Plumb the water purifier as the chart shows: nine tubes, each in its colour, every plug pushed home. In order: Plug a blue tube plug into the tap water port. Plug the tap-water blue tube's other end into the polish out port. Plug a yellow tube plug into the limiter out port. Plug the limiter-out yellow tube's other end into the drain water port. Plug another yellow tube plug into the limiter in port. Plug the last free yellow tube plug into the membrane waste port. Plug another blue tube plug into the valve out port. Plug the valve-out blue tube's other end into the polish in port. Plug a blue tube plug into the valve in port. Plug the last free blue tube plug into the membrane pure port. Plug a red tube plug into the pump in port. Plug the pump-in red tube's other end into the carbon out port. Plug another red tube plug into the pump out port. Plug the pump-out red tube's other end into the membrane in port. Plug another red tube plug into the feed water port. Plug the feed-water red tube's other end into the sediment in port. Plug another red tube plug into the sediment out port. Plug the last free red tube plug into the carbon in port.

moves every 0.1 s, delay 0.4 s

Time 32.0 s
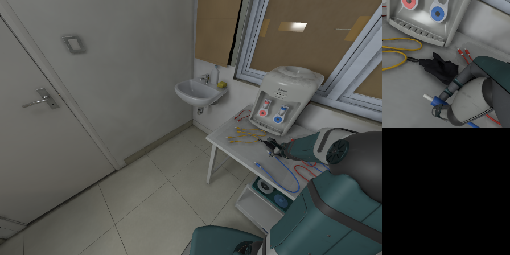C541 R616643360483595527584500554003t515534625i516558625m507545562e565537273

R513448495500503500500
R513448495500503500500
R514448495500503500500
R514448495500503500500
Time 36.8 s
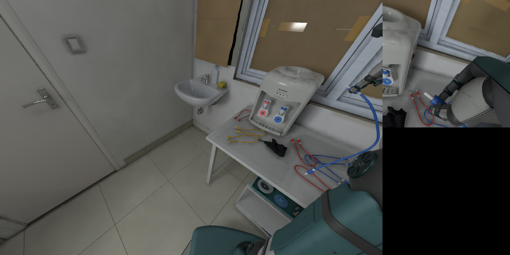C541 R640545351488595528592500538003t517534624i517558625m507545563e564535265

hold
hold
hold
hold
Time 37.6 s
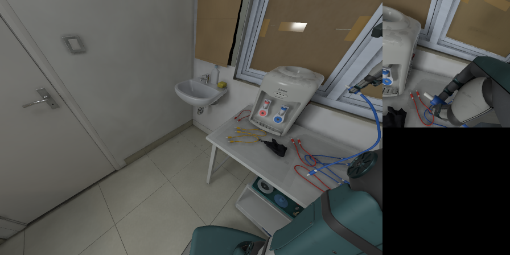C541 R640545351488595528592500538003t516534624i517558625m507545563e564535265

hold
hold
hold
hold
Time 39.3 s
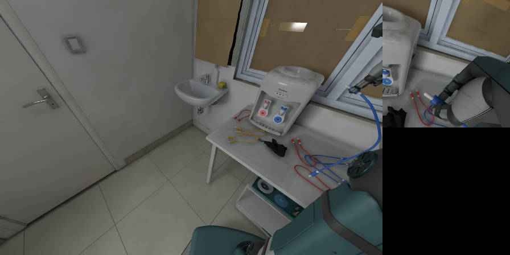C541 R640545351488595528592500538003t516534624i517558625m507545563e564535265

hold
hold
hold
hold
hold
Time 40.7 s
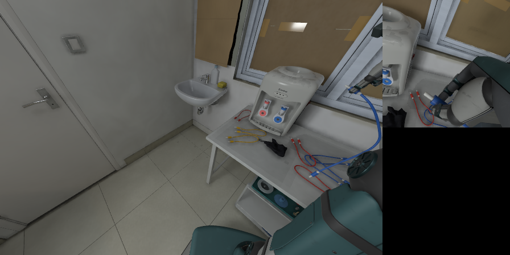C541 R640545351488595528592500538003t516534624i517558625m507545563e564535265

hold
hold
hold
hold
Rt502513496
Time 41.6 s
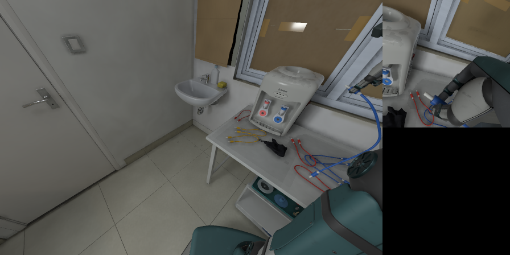C541 R640545351488595528592500538003t516534624i517558625m507545563e564535265

hold
hold
hold
hold
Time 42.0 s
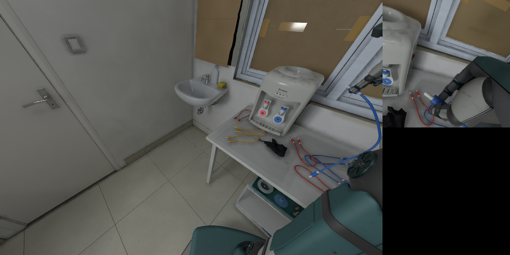C541 R640545351488595528592500538003t517534624i517558625m507545563e564535265

hold
hold
hold
hold
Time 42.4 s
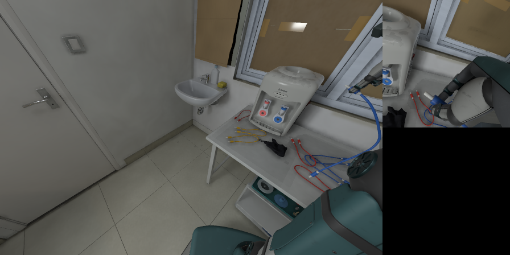C541 R640545351488595528592500538003t517534624i517558625m507545563e564535265

R500500499499499499500
R500501500496495498500
R500502501493490496500
R500503501489485495500
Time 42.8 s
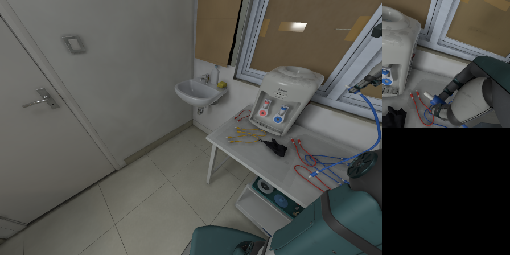C541 R640545351488595528592500538003t517534624i517558625m507545563e564535265

R499504501486480494500
R499505501485478493500
R499505501485478493500
R499504501486477494500
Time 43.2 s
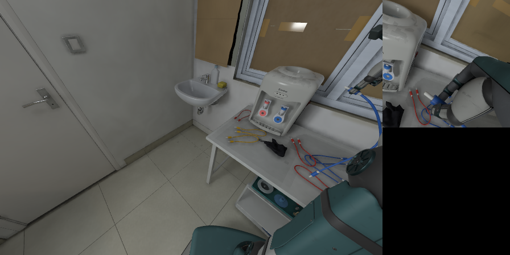C541 R640546351490597520588500548003t517534624i517558625m507545563e565535267

R499505501486477494500
R499506501486477494500
R498505500487476494500
R498505500487476494500
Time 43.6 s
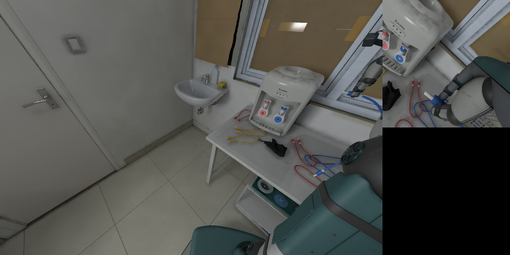C541 R640547350496600499571504570003t517534624i517558625m507545563e570538272

R498505500488476495500
R498506499488476495500
R498506499488475496500
R498506499488475496500
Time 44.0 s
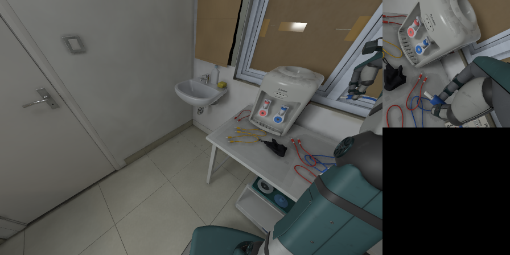C541 R640550350512597477540516590003t517534624i517558625m507545563e575541278

R498506499489475496500
R498506498489475496500
R498505497490475497500
R499506498490475497500t501513496i502485494
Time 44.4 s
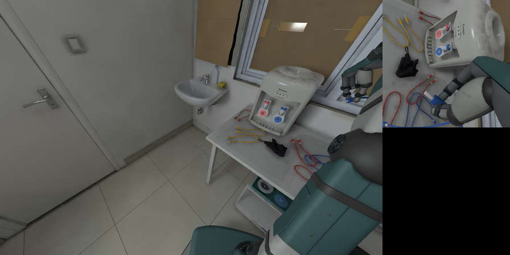C541 R640552349529590468507532595003t517534624i517558625m507545563e577544282

R499506497490474498500
R499506497490474498500
R499506497491474498500
R499505496491475499500
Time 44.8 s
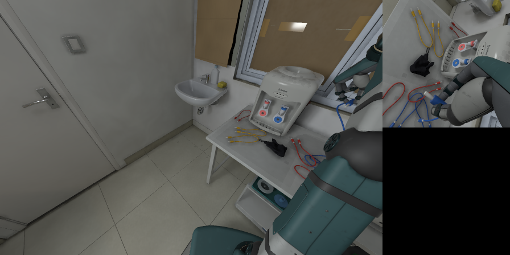C541 R640554348546583468474547585003t517534624i517558625m507545563e578545285

R499505496491475499500t502515495i502484494
R500508497492474500500t502513496i502486495
R499510496491474501500t502515495i502484494
R499517495490474503500t502518494i502481492
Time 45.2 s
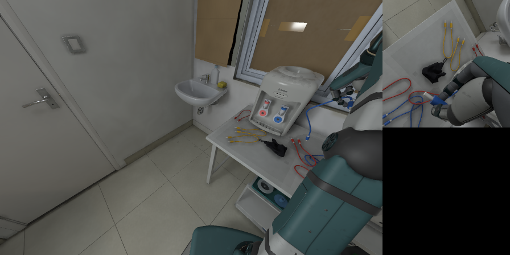C541 R640556347560577478447559561003t517534625i517558625m507545563e578545285

R500526495489476505500t503521492i503478490
R500537494489482508500t504524491i505476489
R499546494488489510500t504527489i505474487
R499550495488495510500t505529487i506471485
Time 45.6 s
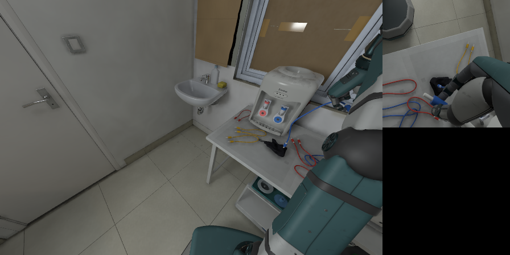C541 R640560346565576492429564529003t516534625i517558625m507545563e578545285

R499550495489499509500t504527489i505474487
R499549492491501508500t504528488i505473486
R498549490491501507500t504529487i506471485
R497548489492501507500
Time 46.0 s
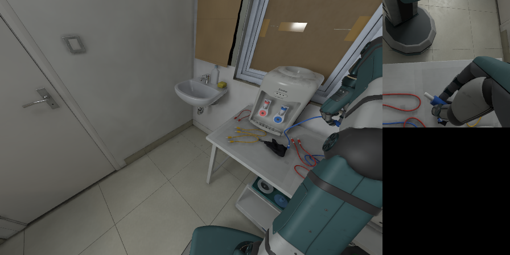C541 R639578344557582494418557500002t516534624i516557625m507545563e578545285

R497547488493501506500
R496547487494502505500
R496547486495502504500
R496547485495501504500
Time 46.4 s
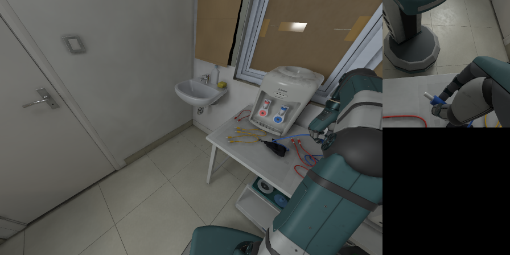C541 R638599340546587482411546493002t516535624i516557625m507545563e581548288

R495546484496501504500
R495544485497501503500
R495542485497501503500
R494541484498501502500
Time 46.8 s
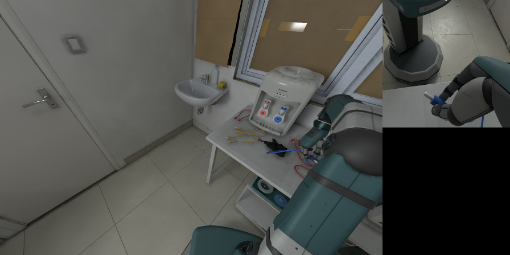C541 R636620334539588473408539491002t516535624i516557625m507545563e583549289

R493540484498501501500
R492537484499501501500
R492535484500501500500
R492532482500502500500
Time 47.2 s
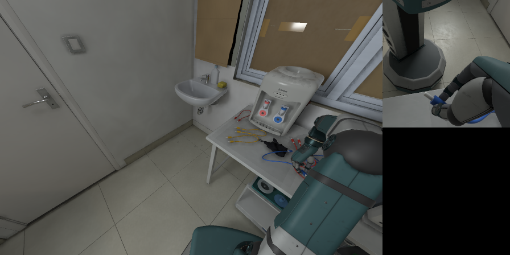C541 R633639328535588468406533491002t517535624i516557625m507545563e585551290

R493529479500503500500
R495524476500503500500
R496518474500504500500
R497512477500504500500
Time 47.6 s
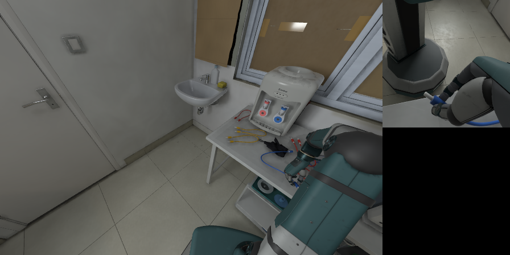C541 R629655321533588466406533492002t517535624i516557625m507545563e587553290

R498508483500503500500t502526489i505474487
R499504491t502518493i504480491m500500499
R499501497t501512496i503486494
Ri502486495
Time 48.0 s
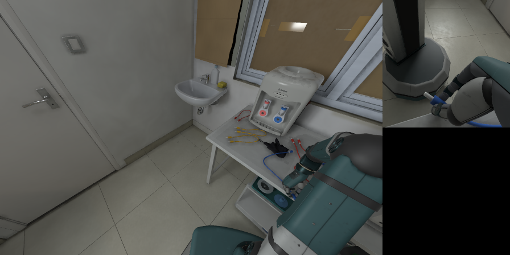C541 R627665311531588464405532498002t517535624i516557625m507545563e589553288

hold
Rt501514496
hold
hold
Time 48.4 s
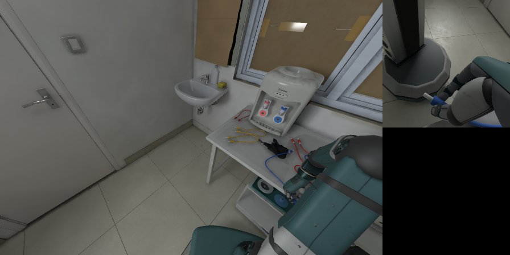C541 R626667307530588464405532500003t517534624i517557625m507545562e590552286

hold
hold
hold
hold
hold
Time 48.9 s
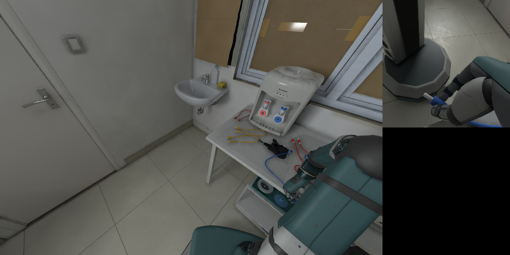C541 R626667307530588464405532499003t517533625i516557625m507545562e590552287

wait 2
R494501501500499500500
R488501502500497500500
R481501503500496500500
R478501503500495500500
R476502503500493500500
R476502503500493500500
R481501502500494500500t499514496m500500501
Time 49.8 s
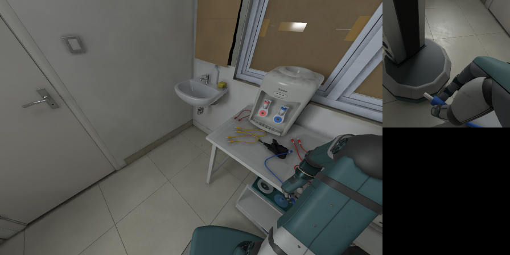C541 R624667308531588464405532497003t517533625i516557625m507545562e588551287

R486501501500496500500
R494501500500498500500
hold
R501500499
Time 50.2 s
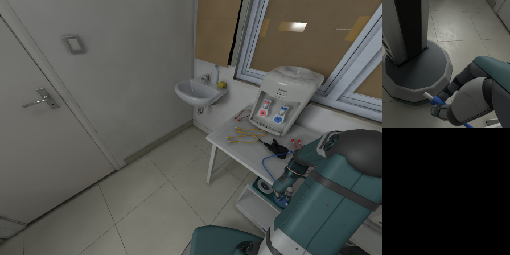C541 R613668310535588467406533489003t517533625i516557625m507545562e582549288

hold
hold
hold
hold
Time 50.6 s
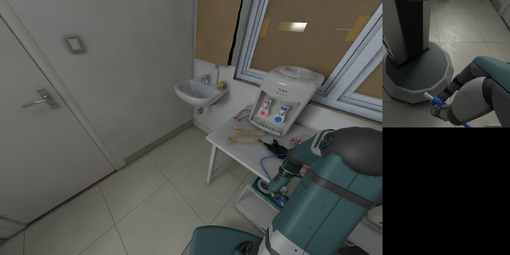C541 R610668310536588469407533485003t517534625i516557625m507545563e580548288

Rt500507498i501493498
Rt501500500i500499500
Rt500498500i500502500
Rt500496500i500504500
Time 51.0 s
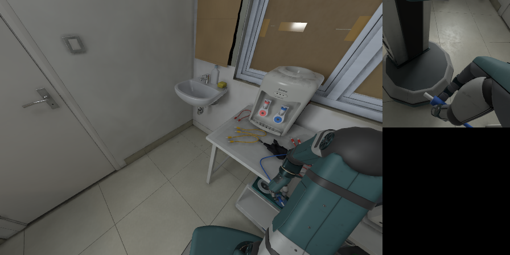C541 R610668310536588469407533486003t517534625i516557625m507545563e580548288

Rt499491500i499509500m500500502
Rt498493500i499508500m500498506
Rm500499504
Rt499499499m499499507
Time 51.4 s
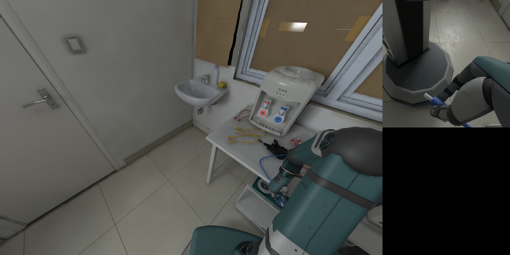C541 R610668310536588469407533486005t517532625i516558625m507545563e580548288

Ri500501500
Rm500500505
R500495500
R500486500m500500502
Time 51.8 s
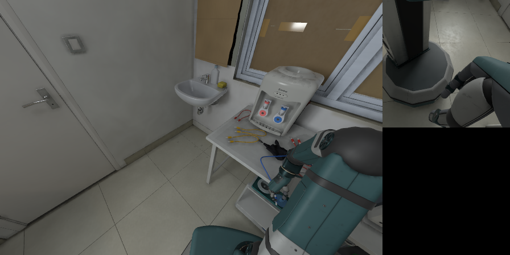C541 R610668310536588469407533486016t516525625i515567625m507544567e580548288

R500475500
R499465500
R500464500
R500471500
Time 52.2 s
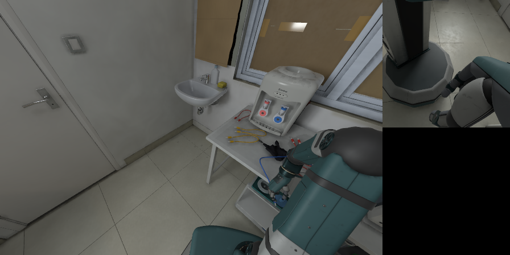C541 R610668310536588469407533486016t515525624i515568625m506543572e580547288

R500482501
R500492501
hold
hold
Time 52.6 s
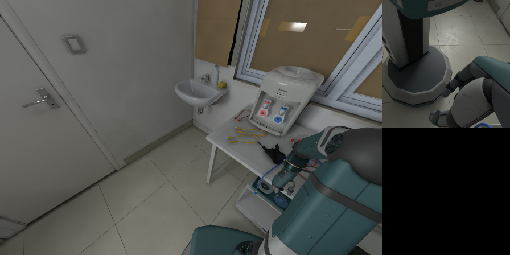C541 R610654310536588469407533485016t515525624i515568625m506543574e575542281

R499500500
hold
hold
hold
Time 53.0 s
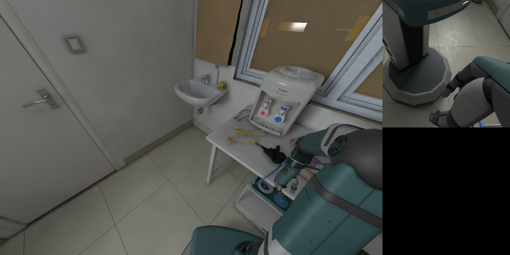C541 R610649310536588469407533486016t515525624i515568625m506543574e573541279

hold
hold
hold
hold
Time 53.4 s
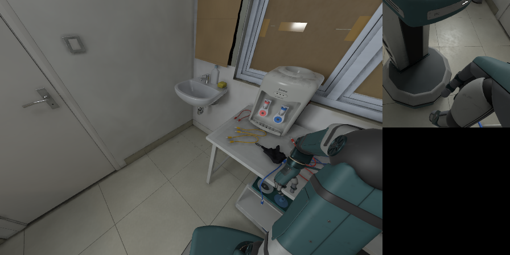C541 R610649310536588469407533485016t515525624i515568625m506543574e573541279

hold
hold
hold
hold
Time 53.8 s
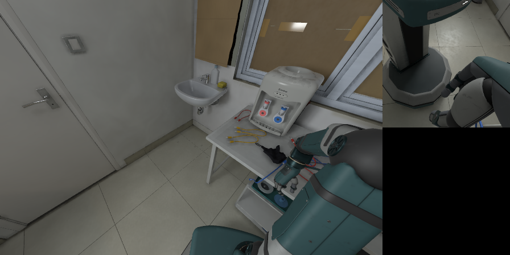C541 R610649310536588469407533485016t515525624i515568625m506543574e573541279

hold
hold
hold
hold
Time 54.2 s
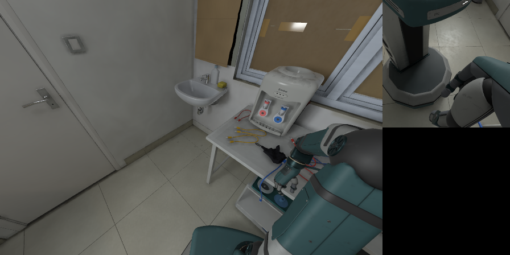C541 R610649310536588469407533485016t515525624i515568625m506543574e573541279

hold
hold
hold
hold
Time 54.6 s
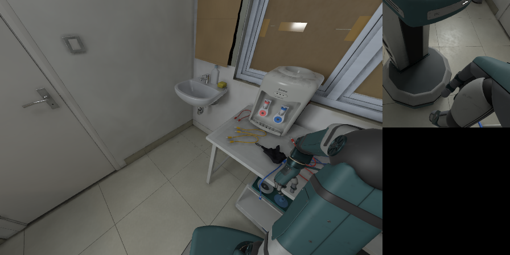C541 R610649310536588469407533485016t515525624i515568625m506543574e573541279

hold
hold
hold
hold
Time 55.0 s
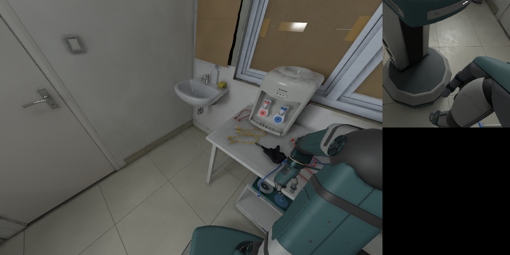C541 R610649310536588469407533485016t515525624i515568625m506543574e573541279

hold
hold
hold
hold
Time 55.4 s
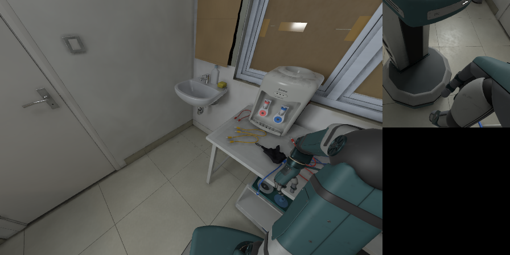C541 R610649310536588469407533485016t515525624i515568625m506543574e573541279

hold
hold
hold
hold
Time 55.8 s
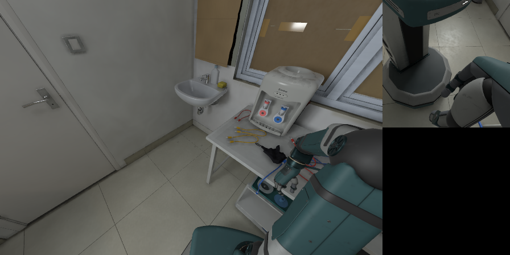C541 R610649310536588469407533485016t515525624i515568625m506543574e573541279

hold
hold
hold
hold
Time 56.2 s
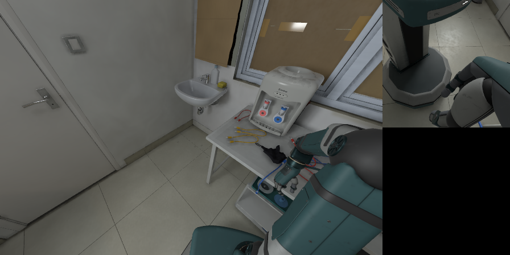C541 R610649310536588469407533485016t515525624i515568625m506543574e573541279

hold
Rt500499501i500503501m500500502
Rt500490502i500512502m500499512
Rt500477502i500525501m498513534
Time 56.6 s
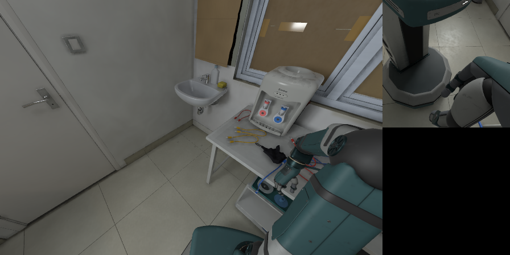C541 R610649310536588469407533485016t515525624i515568625m506543574e573541279

Rt500470499i504529499m497543547
Rt500473497i503523497m498555536
Ri505513497m500545515
Rm501526501
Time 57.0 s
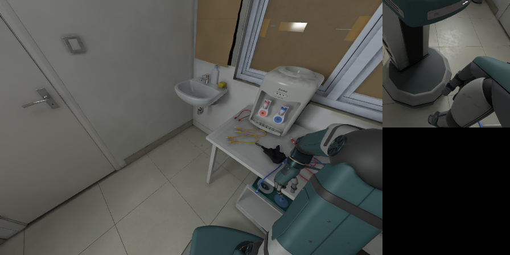C541 R610649310536588469407533485021t515522625i515573627m506542578e573541279

Rm500512499
Rm500506500
hold
hold
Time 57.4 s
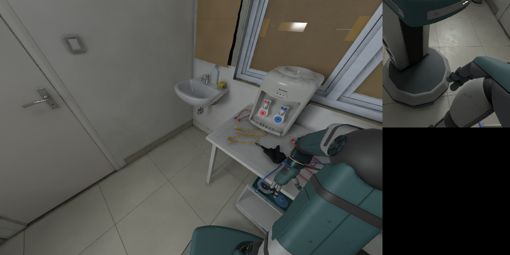C541 R610649310536588469407533485096t515489623i520604625m504598626e573541279

B499500498
B492500487
B481500471
R501499498 B469501459
R501499498 B461501453
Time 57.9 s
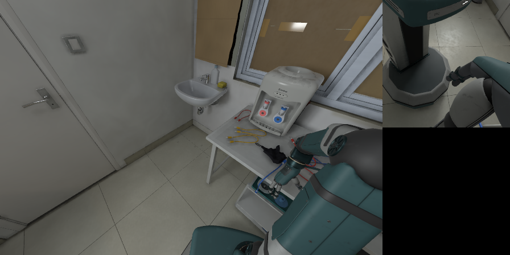C541 R610649310536588469407533485096t515488623i521605624m504606625e573541279

B457501447
R501500499 B458501446
B463501450
B471500461
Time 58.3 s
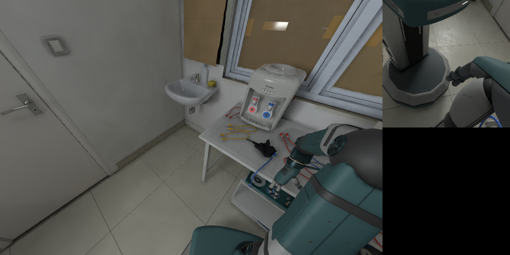C542 R609649310536588468407533485096t515488623i521605624m504606625e573541279

B482499477
R498500502
hold
hold
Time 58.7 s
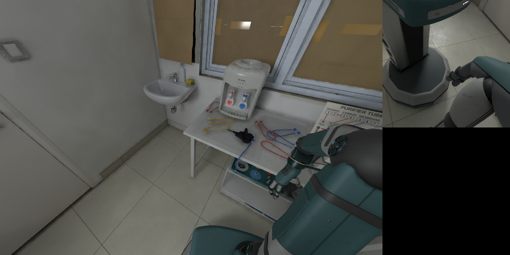C541 R610649310535588469407533486096t515488623i521605624m504606625e573541280

hold
hold
hold
hold
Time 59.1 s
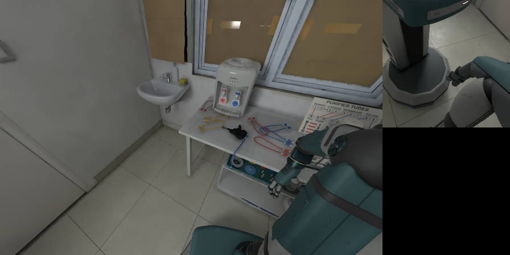C542 R610649310536588469407533485096t515488623i521605624m504606625e573541279

hold
hold
R500501500 B500500500
R500507500e500507500
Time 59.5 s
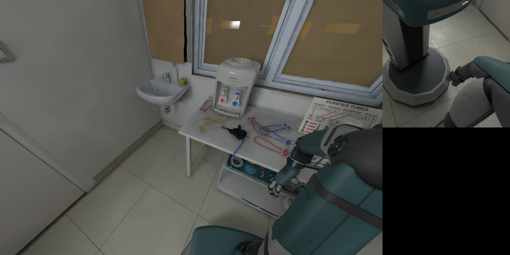C541 R610649310536588469407533485096t515488623i521605624m504606625e573541279

R500515500e500515500
R500520500e500520500
R500520500e500520500
R500517500e499518499
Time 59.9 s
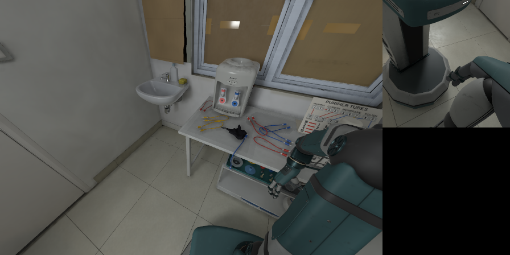C541 R610649310536588469407533485096t515488623i521605624m504606625e573541280

R500509500e499511499
hold
hold
hold
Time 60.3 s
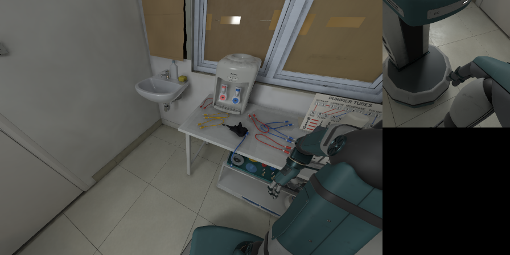C541 R610650310536588469407533485096t515488623i521605624m504606625e573540280

hold
R493507507503500496500t500506501i500497501m500496500
R485515514507500491500t500517502i500488501m500488500
R477523522512501486500t500516501i500488501
R474528526515502485500t500512500i500490499m500488500
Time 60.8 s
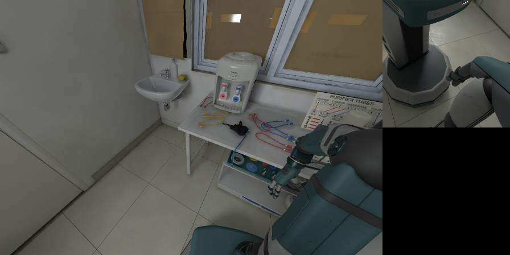C541 R610649310536588469407533485096t515488623i521605624m504606625e573541279

R473530528518503486500t500510500i500491500m500488500
R473530529520504488500t500513500i500489500m500488500
R473531528521504490500t500513500i500488500m500488500
R473531528522504492500t500511500i500490500m500488500
